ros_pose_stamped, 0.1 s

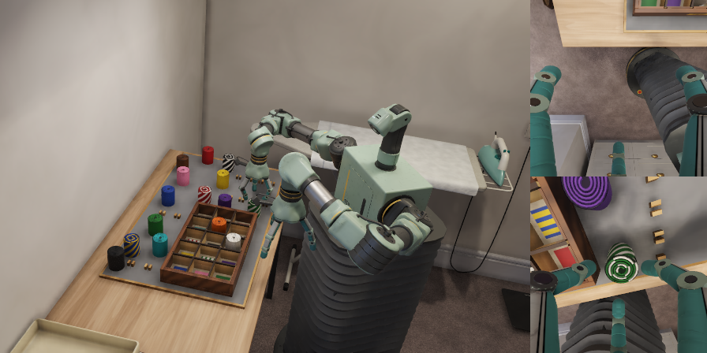R 324 -337 919, 0 0 -100, -97 -25 0, 63, tips 0 -40 147, 34 20 147, -35 20 147. L 422 164 1126, 0 0 -100, 0 -100 0, 142, tips 0 82 147, 71 -41 147, -71 -41 147. Base. Camera 899 1118 2014, -32 -78 -54, -94 32 10
right_pose: {position: {x: 0.3244, y: -0.3366, z: 0.9189}, orientation: {x: 0.790, y: -0.613, z: -0.001, w: 0.000}}
right_gripper: {position: 0.0634}
right_thumb: {thumb_x: 0.0000, thumb_y: -0.0396, thumb_z: 0.1465}
right_index: {index_x: 0.0342, index_y: 0.0198, index_z: 0.1465}
right_middle: {middle_x: -0.0347, middle_y: 0.0199, middle_z: 0.1466}
left_pose: {position: {x: 0.4221, y: 0.1635, z: 1.1262}, orientation: {x: -1.000, y: -0.001, z: 0.000, w: 0.002}}
left_gripper: {position: 0.1421}
left_thumb: {thumb_x: 0.0000, thumb_y: 0.0820, thumb_z: 0.1466}
left_index: {index_x: 0.0711, index_y: -0.0410, index_z: 0.1465}
left_middle: {middle_x: -0.0711, middle_y: -0.0410, middle_z: 0.1465}
base: {forward: 0.0000, left: 0.0000, turn_left: 0.000}

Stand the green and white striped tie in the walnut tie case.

right_pose: {position: {x: 0.3238, y: -0.3357, z: 0.9163}, orientation: {x: 0.790, y: -0.613, z: -0.001, w: 0.000}}
right_gripper: {position: 0.0635}
right_thumb: {thumb_x: 0.0000, thumb_y: -0.0397, thumb_z: 0.1465}
right_index: {index_x: 0.0342, index_y: 0.0203, index_z: 0.1466}
right_middle: {middle_x: -0.0351, middle_y: 0.0201, middle_z: 0.1466}
left_pose: {position: {x: 0.4222, y: 0.1636, z: 1.1261}, orientation: {x: -1.000, y: -0.001, z: -0.001, w: 0.003}}
base: {forward: 0.0001, left: -0.0002, turn_left: 0.000}
